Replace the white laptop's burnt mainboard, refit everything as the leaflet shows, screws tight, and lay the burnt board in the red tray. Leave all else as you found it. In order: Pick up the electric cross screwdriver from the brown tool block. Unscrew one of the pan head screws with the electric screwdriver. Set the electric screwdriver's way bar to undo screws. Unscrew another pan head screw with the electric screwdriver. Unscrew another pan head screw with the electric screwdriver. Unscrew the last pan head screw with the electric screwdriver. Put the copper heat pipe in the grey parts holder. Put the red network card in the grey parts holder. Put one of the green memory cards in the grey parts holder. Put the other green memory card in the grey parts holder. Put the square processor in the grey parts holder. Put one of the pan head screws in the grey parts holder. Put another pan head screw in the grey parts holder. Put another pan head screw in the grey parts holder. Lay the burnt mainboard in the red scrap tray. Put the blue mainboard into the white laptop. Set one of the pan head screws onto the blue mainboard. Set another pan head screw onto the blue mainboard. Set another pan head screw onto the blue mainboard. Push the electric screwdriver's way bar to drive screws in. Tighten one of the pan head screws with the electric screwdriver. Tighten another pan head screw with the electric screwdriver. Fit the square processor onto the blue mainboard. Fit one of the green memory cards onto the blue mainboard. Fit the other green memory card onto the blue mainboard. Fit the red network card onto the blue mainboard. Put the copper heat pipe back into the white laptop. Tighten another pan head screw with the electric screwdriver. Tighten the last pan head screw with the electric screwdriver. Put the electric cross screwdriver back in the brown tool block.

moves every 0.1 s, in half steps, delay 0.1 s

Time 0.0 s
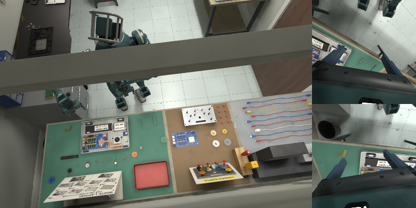C567 R332846381500600501589500546110e286788441 L426839410500600500590500544110e482813452

hold
R500494500 L500494500
R500480500e500482500 L500480500e500482500
R500464500e500464500 L500464500e500464500
R500450500e500452500 L500452500e500452500
R500450500e500452500 L500450500e500452500
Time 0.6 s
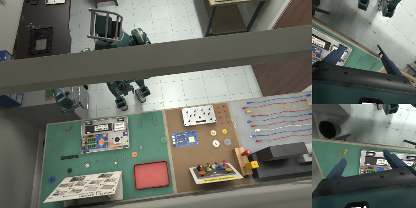C567 R332841381500600501589500546110e286784441 L426833410500600500590500544110e482809452

R500454500e500454500 L500452500e500452500
R500466500e500458500 L500464500e502460501
R500482500e498478499 L500482500
Re500492500
hold
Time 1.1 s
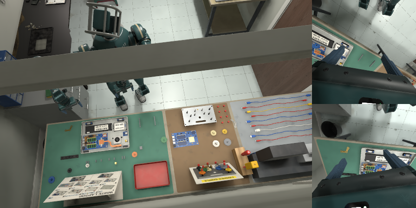C567 R332832381500600501589500546110e286773441 L426825410500600500590500544110e482799452

hold
hold
L521496505497500498460e523490509
Re500500500 L546492510492498494460e548472521
L577488519486496493460e578450542
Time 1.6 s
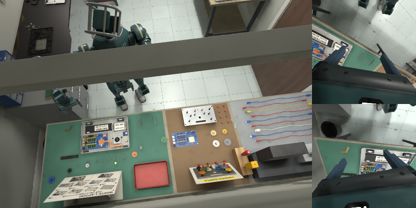C567 R332832381500600501589500546110e286773441 L429824411501600498590500545099e483798452

L595484524482494490460e591442558
L607476528481494489460e594428575
L609480529482496488460e586430583
L610482527482496488460e577454585
L610480527482494488463e570482582
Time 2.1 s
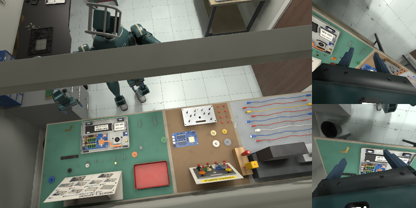C567 R332832381500600501589500546110e287773441 L454820417511598482587499549054e506783469

L609480529482494488500e563496582
L609480529482494488500
L609480529482494488500
L610478527482494488500
L610478527482494488500
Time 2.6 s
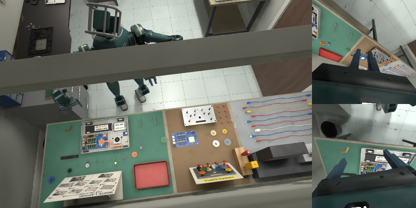C567 R332832381500600501589499546110e286773441 L483815424522592467585499553022e522782491

L607480528482494488500
L607480528482494488500
L609480529482494488500e521518597
L610480530482494488500e515522595
L606480529482494488500e507524585
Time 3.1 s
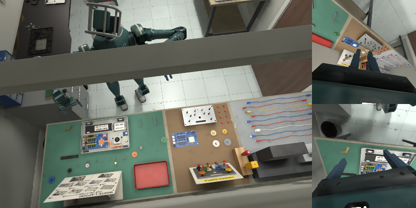C567 R332832381500600501589500546110e286773441 L511810432533582453582499558022e531787515

L585482525485496490500
L561488518488496492500
L532492507
L512498501
hold
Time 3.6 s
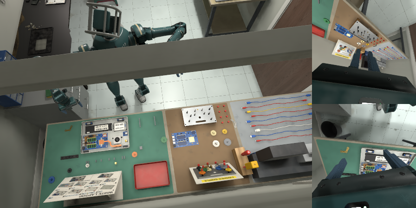C567 R332832381500600501589500546110e286773441 L528806436540574446580500560022e531791531

hold
L499500502
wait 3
R479496502500498500460 L495506511507500505500
R453490504500496500460 L489514526515500510500
R422484507500496500460 L484520545522500518500
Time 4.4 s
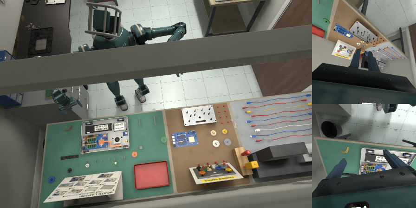C567 R330832381500600501589500546106e286773442 L527807437539576448580500560022e531791531

R400480511500494500467 L480526557529500522500
R390478512500492500500 L477528562532500524500
R388478510500492500500 L476528563532500524500
R388478510501492503500 L476528563532500524500
R387476512501492503500 L476528563533500525500
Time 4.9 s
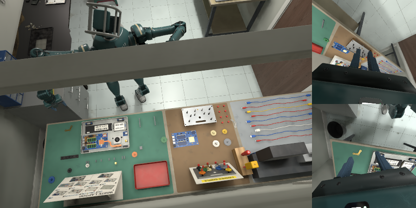C567 R306827384501600500586499551064e283769455 L522813451524592468580500560022e531792534

R387476512501492503500 L476526563533500525500
R388478510500492500500 L477526562533500523500
R388478510502492501500 L482522551528500519500
R388478510501492503500 L487514537520500514500
R387478509501492503500 L494508520512500508500
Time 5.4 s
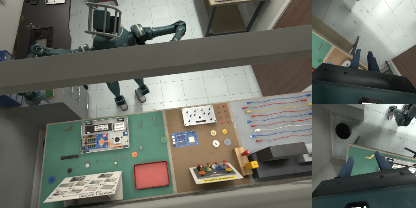C567 R277821387501600500582499557064e282769462 L516820466504600495580500560022e531793537

R394478509499492502500
R412482508499494502500 L500500500
R438488506501496503500
R467494502
R488498499
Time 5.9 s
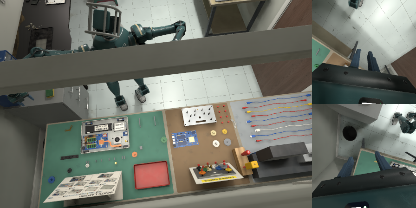C567 R253816390501600500578500562064e281772458 L515821469500600500580500560022e531794537

hold
R500500500500500500500
R500500500
hold
hold
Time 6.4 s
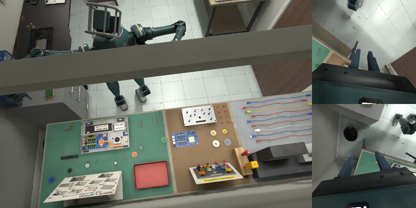C567 R251816390500600500578500562064e281772458 L515821469500600500580500560022e531794537

hold
B501501501
B504503503
B509507507
B515511512
B520516516
B525519520
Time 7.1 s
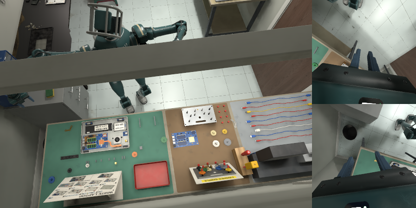C567 R257816385500600500577500564064e286772454 L520820469501600500579499561022e534794538

B529523523
B533526527
B536529530
B540532533
B543535535
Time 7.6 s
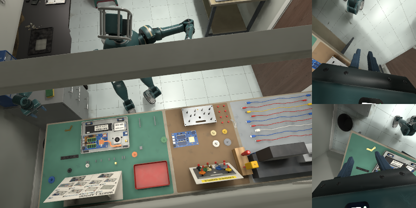C567 R286816365500600500571500570064e309772436 L541820472501600500573500568022e549794542

B545537537
B547539539
L500500500 B549541541
B550541542
B552542543
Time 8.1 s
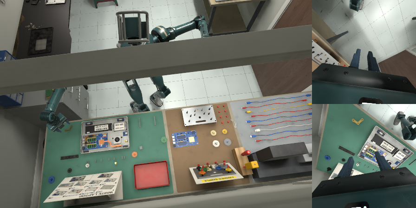C567 R336816340500600500561500579064e349772413 L573821481500600500563500577022e572794551

B552543543
B552543542
B552543543
B550541542
B548540541
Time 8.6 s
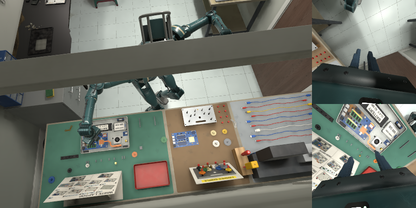C567 R395816320500600500548500588064e397772394 L608821495500600500551500586022e596794564

B547538538
B544536536
B542534534
B538531532
B535527528
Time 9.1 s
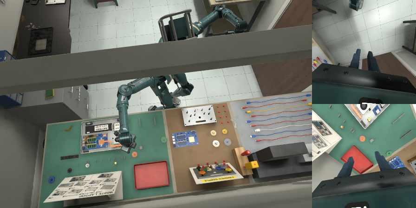C567 R450816310500600500535500594064e441772383 L637821513500600500538500592022e615794579

B530524525
B526521521
B522518518
B518514514
B513509511
